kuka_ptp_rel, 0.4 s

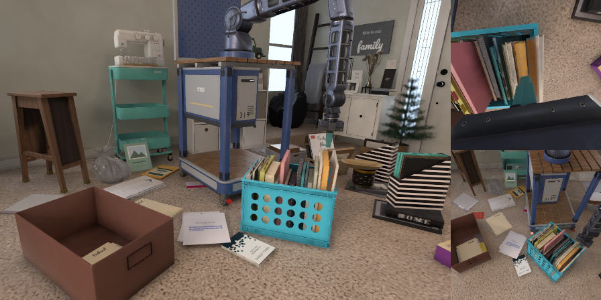R joints -15 75 0 104 21 1 39, 711 65 429, 0 0 -100, 72 70 0, 0. Camera 1470 -1081 743, -79 55 -27, 57 82 2

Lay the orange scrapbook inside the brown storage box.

PTP_REL {A1 0.52, A2 0.01, A3 0.15, A4 0.35, A5 1.62, A6 -0.39, A7 1.57}
